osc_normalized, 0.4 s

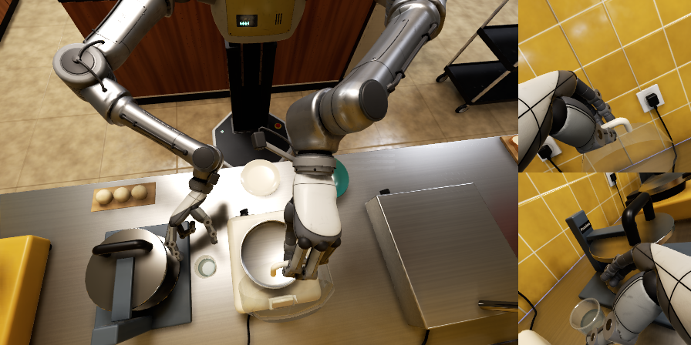R 793 -265 114, 82 22 -52, 26 -97 0, 75, tips 11 5 134, 25 97 136, 6 97 135, -11 43 71. L 882 -70 361, 48 -22 -85, -87 0 -49, 5, tips 17 -43 134, 26 -65 135, 7 -62 135, -11 -44 66. Camera 913 -144 778, -43 10 -90, 15 99 4

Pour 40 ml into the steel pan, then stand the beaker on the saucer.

[0.180, 0.051, -0.263, 0.000, 0.000, 0.000, -0.42, 0.000, 0.000, 0.000, 0.000, 0.000, 0.000, 0.000, 0.000, 0.000, 0.000, 0.000, 0.000, 0.000, 0.001, 0.000, 0.000, 0.000, 0.000, 1.00, 0.000, 0.000, 0.000, 0.000, 0.000, 0.000, 0.000, 0.000, 0.000, 0.000, 0.000, 0.000]
